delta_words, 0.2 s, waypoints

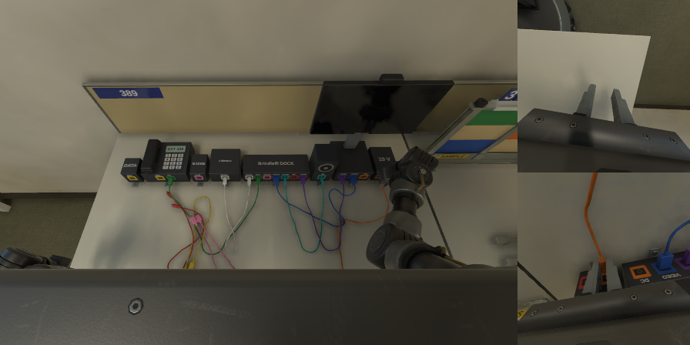R 464 788 408, 0 98 18, -100 0 -1, 10. L -530 753 78, 0 100 0, -98 0 17, 30. Base. Head 0 60. Camera 829, 0 87 50, 100 0 0

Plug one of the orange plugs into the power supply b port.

R away 5 tipaway 0 close 10 L right 0 tipaway 0 B500500500 E500499
